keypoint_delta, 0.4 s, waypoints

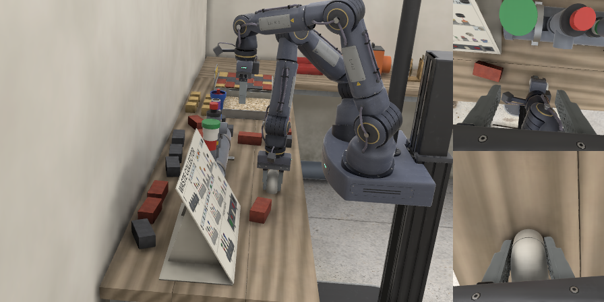R 196 839 1720, 0 100 0, -99 0 13, 39. L 75 513 1693, 0 100 1, 7 -1 100, 68. Base. Camera 859, 2 38 92, 100 -5 0

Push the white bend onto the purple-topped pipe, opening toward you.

R501486499489499502509499499 L589502423502501510501500490 B500500500
